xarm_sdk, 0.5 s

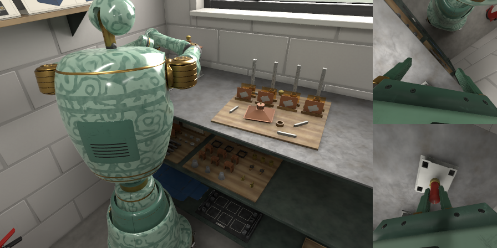R 586 -68 964, 0 0 -100, 12 99 0, 21. L 343 -70 988, 0 -1 -100, 0 100 -1, 110. Base. Camera -786 -286 1497, 84 4 -54, 1 -100 -6
right.set_servo_cartesian([586.5, -68.4, 963.7, -179.9, -0.2, 173.0])
right.set_gripper_position(161)
left.set_servo_cartesian([342.6, -69.7, 988.4, -179.3, -0.3, -179.9])
left.set_gripper_position(850)
base.move(0.0, 0.0, 0.0)

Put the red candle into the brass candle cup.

right.set_servo_cartesian([586.9, -68.5, 963.0, -179.9, -0.3, 173.0])
right.set_gripper_position(277)
left.set_servo_cartesian([342.7, -69.8, 988.4, -179.5, -0.1, -180.0])
